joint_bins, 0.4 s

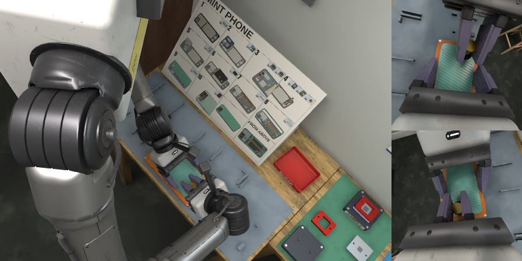R joints 11 35 -55 94 -99 82 -105, 237 -129 57, -60 49 -64, 63 77 0, 18. L joints -17 7 -55 96 149 37 29, 218 -96 34, 57 -46 -68, -63 -78 0, 76. Torso joints 541. Base. Camera 176 -403 1054, 5 40 -92, 98 13 11

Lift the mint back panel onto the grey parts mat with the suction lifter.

128 126 126 121 127 127 124 0 128 128 128 128 128 128 128 191 128 128 128 128
